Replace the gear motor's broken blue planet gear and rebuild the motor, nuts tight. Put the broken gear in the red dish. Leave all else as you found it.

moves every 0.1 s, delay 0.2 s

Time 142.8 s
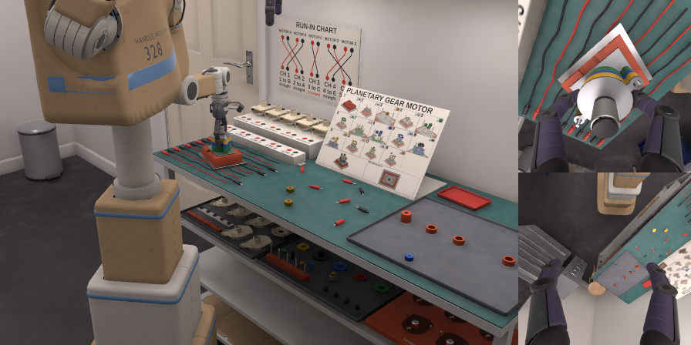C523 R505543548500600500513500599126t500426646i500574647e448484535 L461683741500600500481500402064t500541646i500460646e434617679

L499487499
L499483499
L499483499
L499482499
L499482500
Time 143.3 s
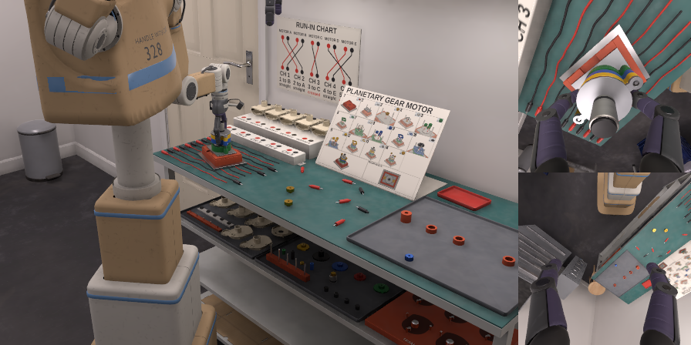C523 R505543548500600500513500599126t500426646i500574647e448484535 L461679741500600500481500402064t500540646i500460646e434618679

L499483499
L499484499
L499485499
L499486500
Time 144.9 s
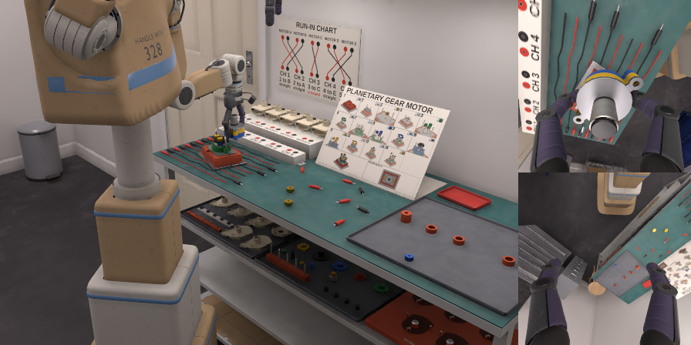C523 R505543548500600500513500599126t500426646i500574647e448484535 L476669724499600501448500415064t500540646i500460646e432619672

L539523455499541500500
L538525456500539499500
L537527457500536499500
L531527464499529499500
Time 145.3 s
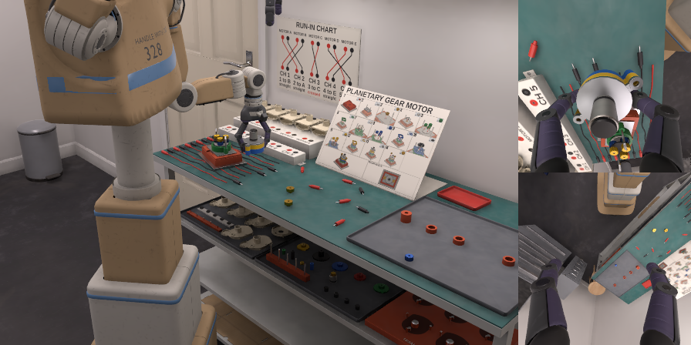C523 R505543548500600500513500599126t500426646i500574647e448484535 L493677705499600500410499456064t500540646i500460646e435619669

L523527473499522499500
L512522486499513499500
L504518494500508499500
L499508500
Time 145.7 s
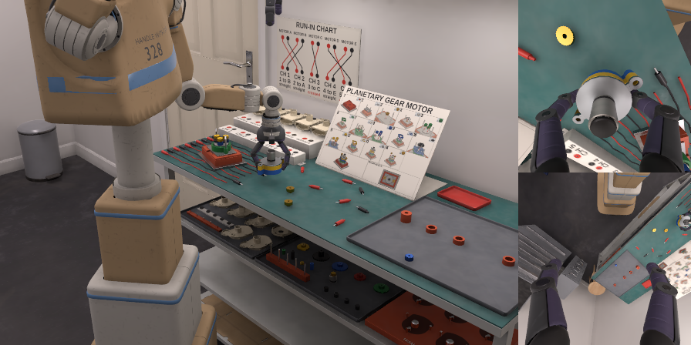C523 R505543548500600500513500599126t500426646i500574647e448484535 L506689690499600500400499498064t500540646i500460646e442618671

L498501500500501499500
hold
L499498499
L499498500
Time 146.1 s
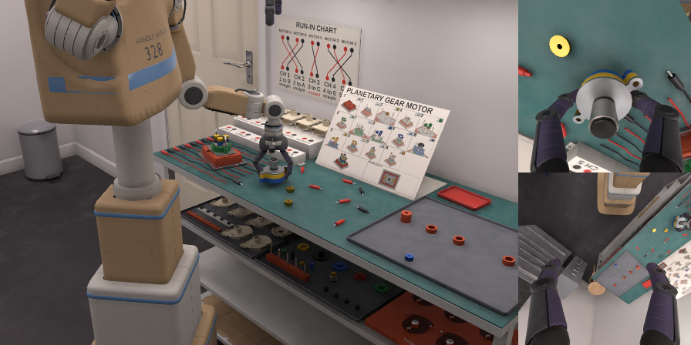C523 R505543548500600500513500599126t500426646i500574647e448484535 L507694688500600500400500505064t500540646i500460646e443617672

hold
hold
hold
hold
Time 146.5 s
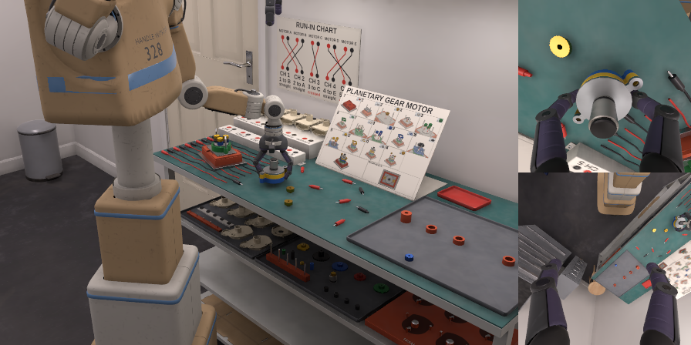C523 R505543548500600500513500599126t500426646i500574647e448484535 L507695688500600500400500505064t500540646i500460646e443617672

L498504499
L498510499
L499509499
L500505499
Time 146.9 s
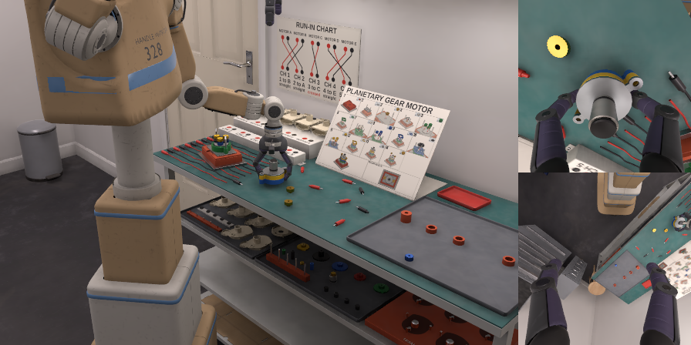C523 R505543548500600500513500599126t500426646i500574647e448484535 L507696688500600500400500505064t500540646i500460646e443617672

hold
L499500499
hold
hold
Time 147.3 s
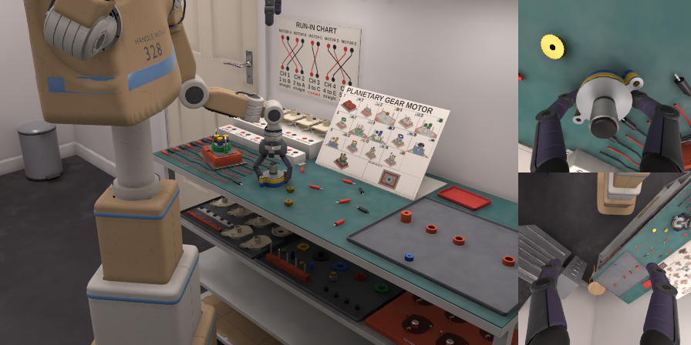C523 R505543548500600500513500599126t500426646i500574647e448484535 L507699688500600500400500505064t500540646i500460646e444617673

L499499499t500479496i500531493
L499498499t500499500i500500501
Lt500502500i500498500
L499498499t500503500i500496500
L499493499t500508500i500492500
L499486499t500508500i500492500
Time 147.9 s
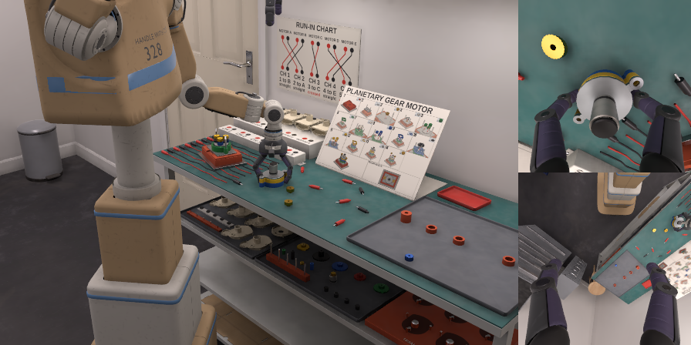C523 R505543548500600500513500599126t500426646i500574647e448484535 L507698688500600500400500505069t500543646i500457647e444617673

L498480499t500505500i500495500
L498475499t500501500
L498469500
L499465500
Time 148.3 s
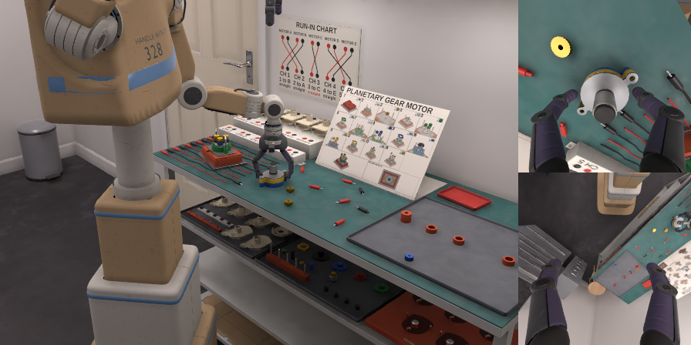C523 R505543548500600500513500599126t500426646i500574647e448484535 L507693688500600500400500505084t500551646i500450647e443617672

L499467499
L498473499
L496480503
L492486508
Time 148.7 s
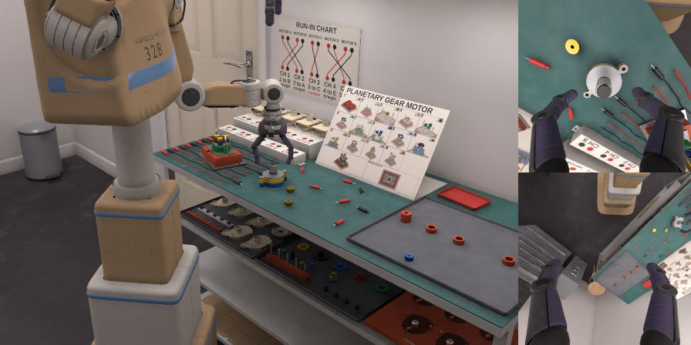C523 R505543548500600500513500599126t500426646i500574647e448484535 L507680688501600500400501505084t500550646i500450647e441618669

L485489515
L478489522
L471489531500501500500
L465488538
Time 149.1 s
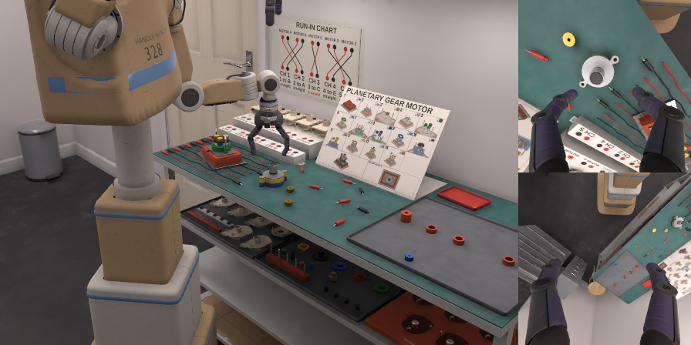C523 R505543548500600500513500599126t500426646i500574647e448484535 L503674693501600500400501505084t500550646i500450647e440618667

L461488542
L459489543500501501500
L460491543
L460493545501501500500
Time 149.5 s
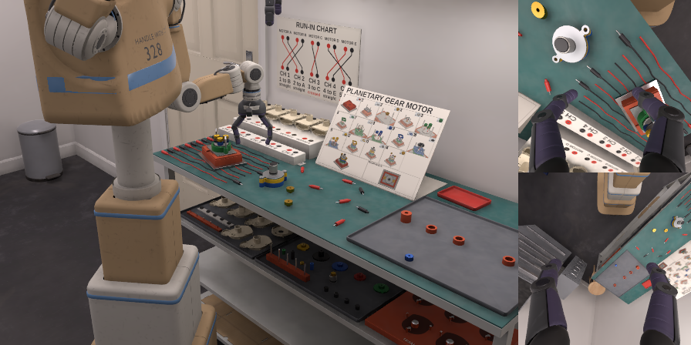C523 R505543548500600500513500599126t500426646i500574647e448484535 L488670709501600499400501506084t500550646i500450647e437619666

L460495545
L461497542501501501500
L466497537
L472498531
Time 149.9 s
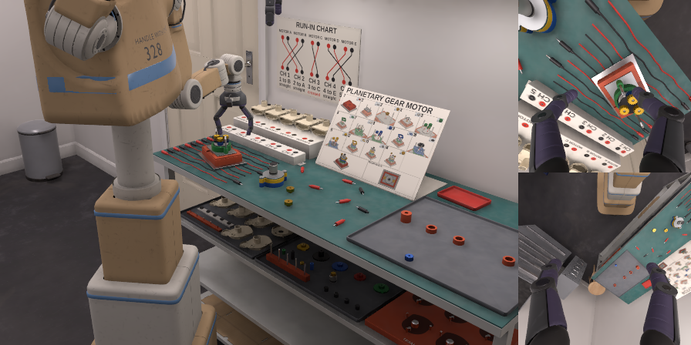C523 R505543548500600500513500599126t500426646i500574647e448484535 L474669726502600499400502508084t500550646i500450647e438618669

L480498522
L486498513
L492498506
L496499502
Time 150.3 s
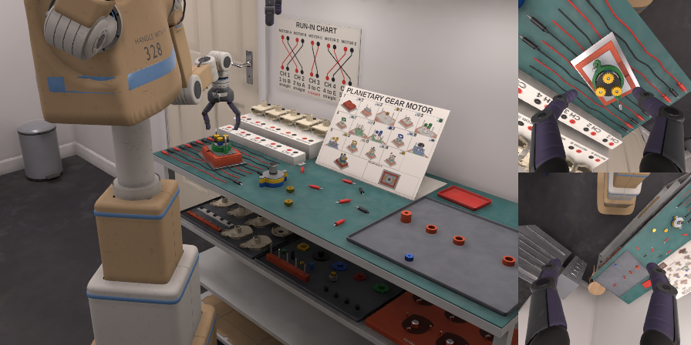C523 R505543548500600500513500599126t500426646i500574647e448484535 L462669740501600499400501508084t500550646i500450647e438617677

hold
hold
hold
L499504500501501500500t500494500i500505500
L499511501
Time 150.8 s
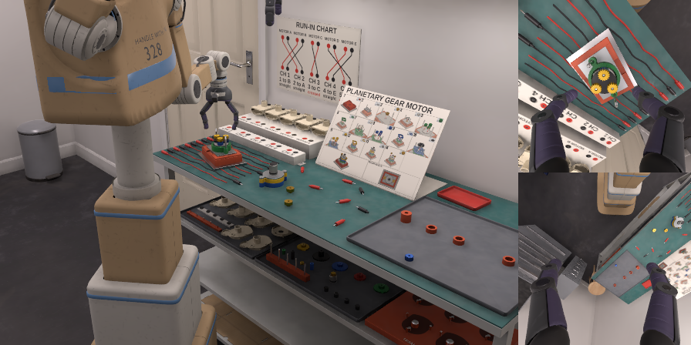C523 R505543548500600500513500599126t500426646i500574647e448484535 L460669741500600500400500508084t500550646i500450647e438617678

L499518500i500505500
L499522500i500505500
L499520500i500504500
L499513500t500503500i500501500
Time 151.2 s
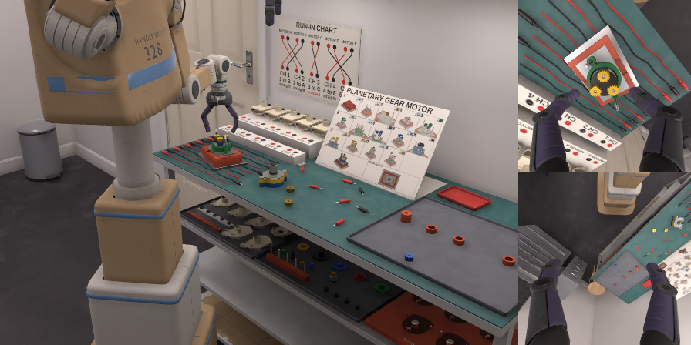C523 R505543548500600500513500599126t500426646i500574647e448484535 L460674741500600500400500509074t500545646i500455647e436617679

L499506499t500492500i500515499
L499502499t500496500i500501500
Lt500489499i500513498
L499499499t500501500i500494500
